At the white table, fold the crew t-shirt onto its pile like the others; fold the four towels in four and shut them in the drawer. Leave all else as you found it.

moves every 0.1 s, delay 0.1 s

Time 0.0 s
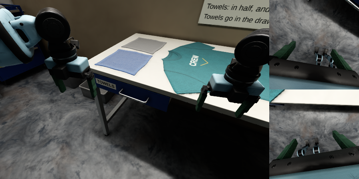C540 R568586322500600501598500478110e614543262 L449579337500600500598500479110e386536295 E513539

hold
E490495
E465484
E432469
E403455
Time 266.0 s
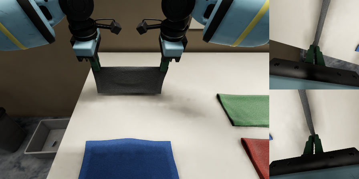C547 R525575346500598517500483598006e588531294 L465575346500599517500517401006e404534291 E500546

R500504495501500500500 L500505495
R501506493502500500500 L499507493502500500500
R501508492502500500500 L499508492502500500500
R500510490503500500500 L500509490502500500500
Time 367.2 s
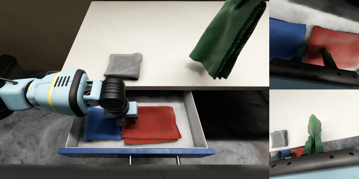C557 R569543344500593537600500501008e619521274 L491636298514599500599486500050e407574289 E500556

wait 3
L501502500
L501503500
L500503500500500500494
L499503500
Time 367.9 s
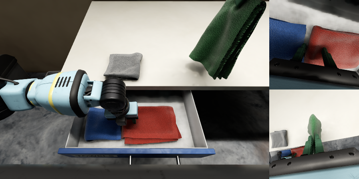C557 R569543344500593537600500501008e619521274 L491636298514599500599486500050e408575290 E500556

L498503500500500500488
L497502500
L497502499500500500490e497497500
L496502499500500500490
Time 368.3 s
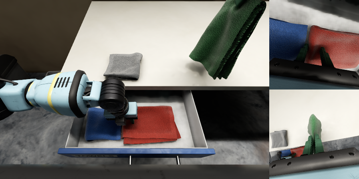C557 R569543344500593537600500501008e619521274 L491636298514599500599486500031e407575289 E500556

L496502500500500501495
L496502500
L496502500500500501492
L496502500
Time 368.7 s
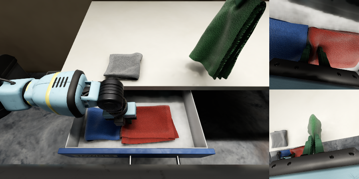C557 R569543344500593537600500501008e619521274 L490636298514599500599486500018e406574289 E500556

L496503500499500500493
L496503500
L496503500500499501493
L496502500500499501493
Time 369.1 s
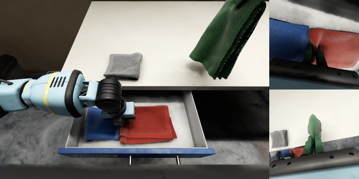C557 R569543344500593537600500501008e619521274 L489636298515599500599485500010e405574289 E500556

L496502500500500501495
L496503500500500501495
L496503500500500501495
hold
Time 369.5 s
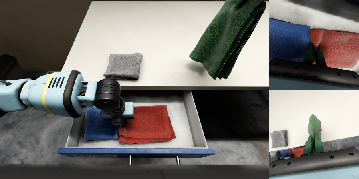C557 R569543344500593537600500501008e619521274 L488636298515599501599485500010e404574288 E500556

hold
hold
L499498499
L500493499499500502500
L502488500
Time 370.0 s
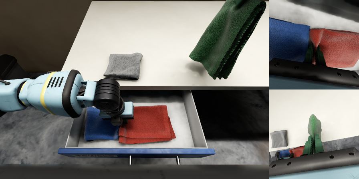C557 R569543344500593537600500501008e619521274 L488635298514599500599486500009e404573288 E500556

L504485501500500502500
L505482500500500502500
L505480500500500503500
L504478500500500503500
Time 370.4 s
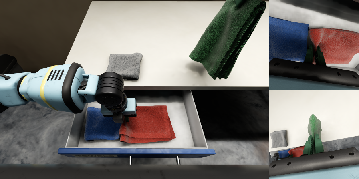C557 R569543344500593537600500501008e619521273 L489628298511599500599489500009e406571291 E500556

L504478500500500502500
L504478500500500502500e507485507
L503477500500500503500
L503475500
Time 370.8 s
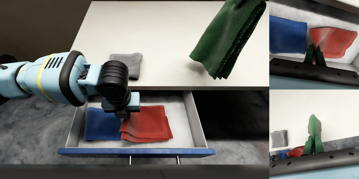C557 R569543344500593537600500501008e619521273 L491619298508600500600492500009e410565293 E500556

L503474500500500502500
L502472500500500502500
L502469500500500502500
L502467500500500502500
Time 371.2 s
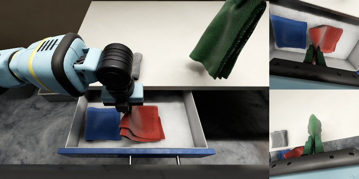C557 R569543344500593537600500501008e619521273 L492607298505600500600495500009e412559296 E500556

L502466500500500502500e506478504
L502465501500500502500e507476504
L502466500500500502500e506478503
L501468500499500502500e506481502
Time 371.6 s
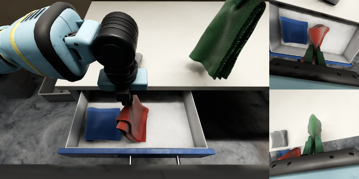C557 R569543344500593537600500501008e619521274 L493592298503600500600497500009e415550298 E500556

L501469500500500502500e507481502
L501474500500500502500e505477501
L501476500500500502500e502470499
L501480500e501475498
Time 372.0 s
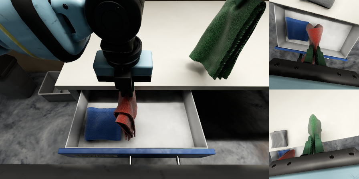C557 R569543344500593537600500501008e619521273 L494579298501600500600499500009e418541298 E500556

L501486500e501487499
L500493500e502496500
hold
hold
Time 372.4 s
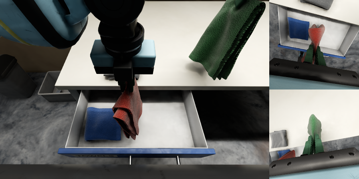C557 R569543344500593537600500501008e619521273 L494574298500600500600500500009e418534298 E500556

hold
hold
hold
hold
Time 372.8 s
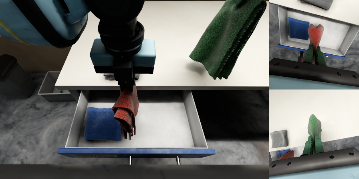C557 R569543344500593537600500501008e619521273 L494574298500600500600500500009e418534298 E500556

L500500500
hold
L495495500
Re500500500 L487488500501500501500e488487495
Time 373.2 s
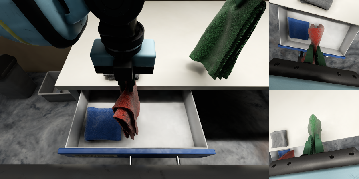C557 R569543344500593537600500501008e619521273 L494574298500600500600500500009e418534298 E500556

L480481500e481477491
L477476500501500501500e477477489
L474475501501500501500
L471477501502500501500e474486487
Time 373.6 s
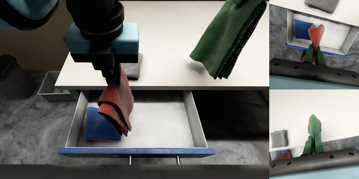C557 R569543344500593537600500501008e619521273 L485565298500600502600500500009e411526294 E500556

L469481500e470483483
L468486500e469487482
L466493500
L462498501
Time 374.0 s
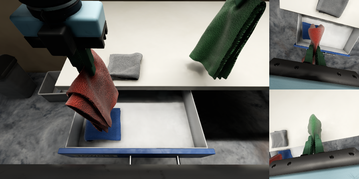C557 R569543344500593537600500501008e619521274 L471558298500600504600500500009e399521288 E500556

L456500501
L451500500
L449501500
L449501500e463511467
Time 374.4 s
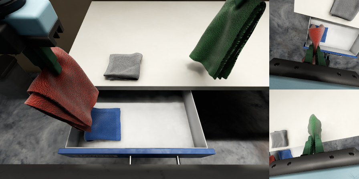C557 R569543344500593537600500501008e620521273 L452558298500600503600500500009e383525278 E500556

L453501500e469509468
L458501500e474508470
L467502501
L477502501
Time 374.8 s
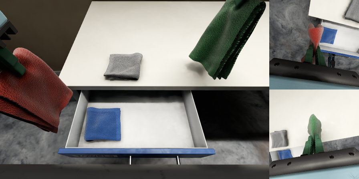C557 R569543344500593537600500501008e620521273 L432559298500600503600500500009e369530264 E500556

L487506500
L494511500499500500500
L497518500
L498525500498500501500
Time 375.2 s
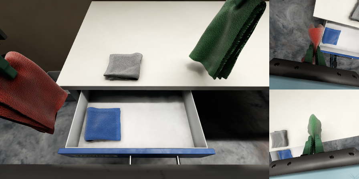C557 R569543344500593537600500501008e619521273 L427562298500600502600500500009e365533259 E500556

L499527500
L499526500499500500500
L504522500499500500500
L511518499500500502500
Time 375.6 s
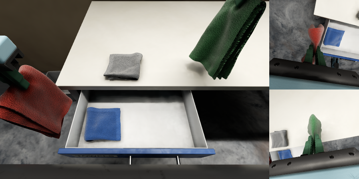C557 R569543344500593537600500501008e619521273 L427574298500600500600500500009e364537258 E500556

L521516500500500503500
L527515500500500503500e517499525
L521510500
L509503500500500501500
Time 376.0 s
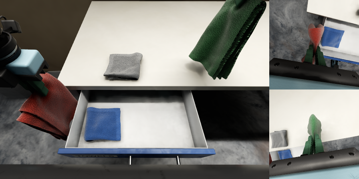C557 R569543344500593537600500501008e619521273 L436581298496600500600504500009e368538265 E500556

L501500499
hold
hold
L503500500500500501500
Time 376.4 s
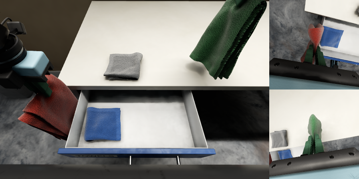C557 R569543344500593537600500501008e619521273 L437581298496600500600504500009e370538267 E500556

L517506500500500503500
L532512500500500504500
L539515500500500505500
L539516500500500505500
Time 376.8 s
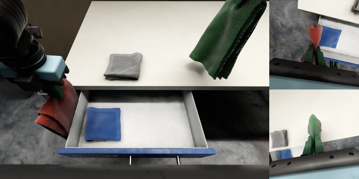C557 R569543344500593537600500501008e619521273 L446584298492600500600508500009e375538274 E500556

L536518499500500504500e535503529
L534521499501500504500e534503525
L534523500501500504500
L534524500500500504500
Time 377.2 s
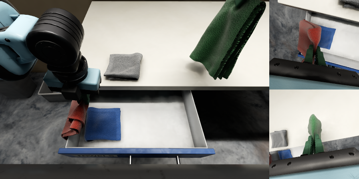C557 R569543344500593537600500501008e619522274 L462594298486599500599514500009e391541287 E500556

L534524500500500504500
L533524500500500504500
L532522499
L531521499500500502500
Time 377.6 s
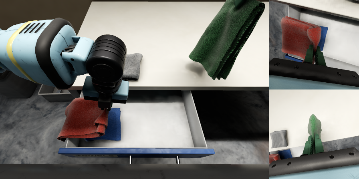C557 R569544344500593537600500501008e619522274 L476604298480598500598520500009e409546296 E500556

L529519500e532508508
L528518500
L527515500
L526515499
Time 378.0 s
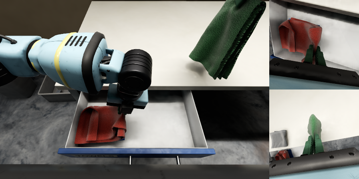C557 R569543344500593537600500501008e619521273 L489612298479598499598521500009e423550299 E500556

L526515500
L525514500
L524512500
L524510500
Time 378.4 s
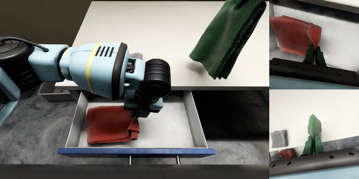C557 R569543344500593537600500501008e619521273 L500618298478598499598522500009e435555300 E500556

L525509500501500499500
L525509499e522502498
L525508499500500498500
L527507500500500497500
